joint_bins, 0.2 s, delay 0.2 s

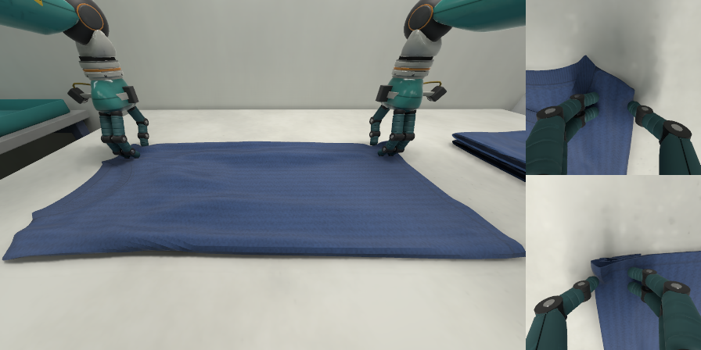R joints 81 51 -69 62 85 -82 -153, 592 -290 821, -3 -1 -100, -100 -1 3, 40, tips 0 -29 145, 12 28 146, -12 28 147. L joints 83 55 -76 65 -90 77 27, 583 305 820, -2 0 -100, 100 0 -2, 39, tips 0 29 146, 12 -28 146, -12 -28 146. Torso joints 458. Base. Head 0 36. Camera 194 0 1019, 81 0 -59, 0 -100 0

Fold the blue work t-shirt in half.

128 127 128 127 128 129 127 81 128 128 128 128 128 128 128 128 128 128 127 128 127 128 128 127 81 128 128 128 128 128 128 128 128 128 128 128 128 128 128 128
